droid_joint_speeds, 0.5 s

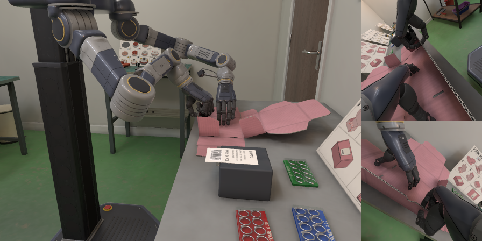R joints 30 57 -94 112 21 -92 77, 432 -44 843, 1 0 -100, 100 0 1, 0, tips 18 34 107, 20 48 104, 6 45 67, -10 42 58, -21 39 53. L joints 37 71 -95 74 105 -58 -62, 499 82 806, 2 0 -100, -1 100 0, 96, tips 14 23 116, 21 -118 117, 4 -118 114, -12 -119 114, -28 -116 94. Torso joints 534. Base. Camera 509 -1001 1158, -15 94 -32, 99 16 -1

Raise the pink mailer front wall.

[0.01, -0.03, -0.03, -0.12, -0.03, 0.12, -0.03, 1.00, 0.000, 0.000, 0.000, 0.000, 0.000, 0.000, 0.000, 0.004, -0.003, -0.001, 0.002, -0.004, -0.001, 0.002, -0.003, -0.01, 0.00, 0.01, -0.02, 0.01, -0.01, -0.01, 0.00, 0.000, 0.000, 0.000, 0.000, 0.000, 0.000, 0.000, 0.000, 0.000, 0.000, 0.000, 0.000, 0.000, 0.000, 0.000, -0.001, 0.000, 0.000, 0.000]
